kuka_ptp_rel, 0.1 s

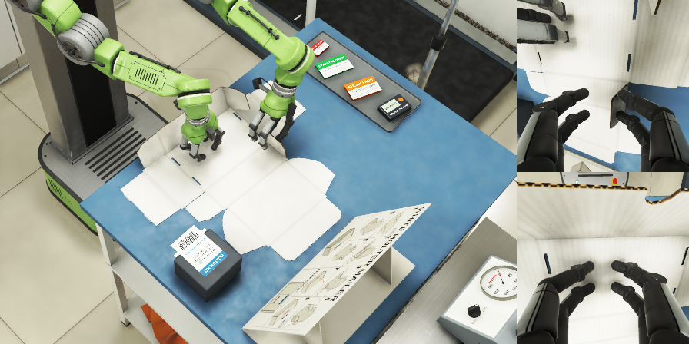R joints -15 2 35 57 43 -112 -36, 510 -53 19, 1 12 -99, 4 99 12, 23, tips 19 -19 146, 18 20 147, -18 20 147, -18 -20 146. L joints -6 33 13 48 53 -107 -53, 631 61 72, 5 -33 -94, 6 94 -33, 41, tips 18 29 147, 18 -28 147, -18 -28 147, -18 29 147. Torso joints 814. Base. Camera 1257 -806 1581, -32 43 -84, 73 68 7

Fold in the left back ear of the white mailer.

R: GRIP(32.3)
L: PTP_REL {A1 -1.35, A2 1.05, A3 -1.03, A4 -1.13, A5 -2.00, A6 1.76, A7 0.14}
L: GRIP(39.6)
